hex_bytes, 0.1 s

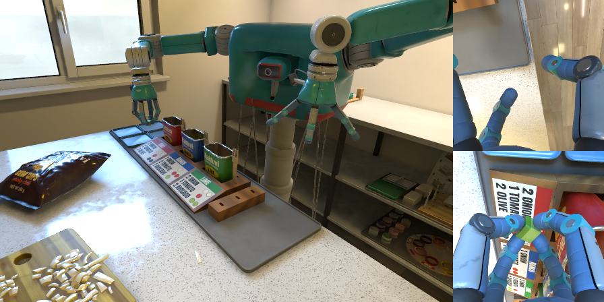R -268 335 954, 7 99 -10, 99 -8 -10, 15, tips 0 -15 122, 16 0 122, 0 14 122, -14 0 123. L 195 240 613, -4 100 1, 33 0 94, 40, tips 0 26 123, 95 0 110, 0 -26 123, -96 0 109. Base. Camera 449, 1 42 91, 100 -2 0

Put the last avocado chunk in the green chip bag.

7268BB7EC80D80D80AFF4800800800800800800800800800800800800800800800800800800AF8800800800800800800800800800800800800800800800
